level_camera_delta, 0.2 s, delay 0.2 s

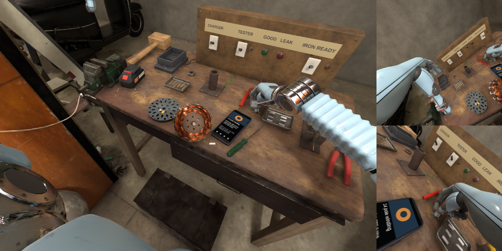R 262 448 476, 0 100 -1, 9 1 100, 2, tips 16 75 126, 26 93 127, 7 93 127, -9 63 72, -20 61 62. L -149 91 435, 0 100 0, -50 0 -87, 108, tips 16 -23 126, 25 -155 127, 6 -155 127, -11 -156 122, -28 -156 103. Camera 1223, 0 76 65, 100 0 0

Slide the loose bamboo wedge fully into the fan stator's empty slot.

R500494494500500500498t501516495i497489496m499488495r499499494l501500494 L500500500
